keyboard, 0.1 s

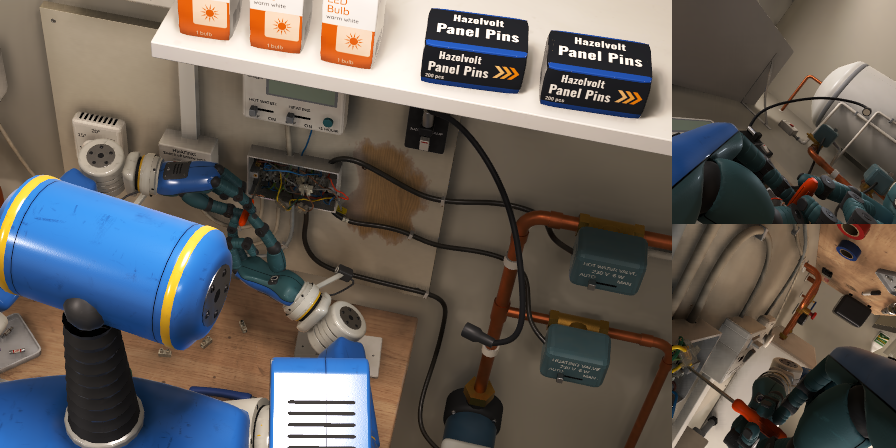R -64 1222 1191, -30 -91 28, -91 36 21, 7, tips 15 31 124, 16 62 125, 6 44 71. L -65 1213 1211, 79 62 -1, -61 78 15, 0, tips 17 -37 124, 16 -55 125, 6 -45 63. Camera 1515, 4 71 70, 100 -6 0

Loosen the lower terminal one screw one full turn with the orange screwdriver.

R> i1 j3 x1 middle 0 0 1 L> k1 l3
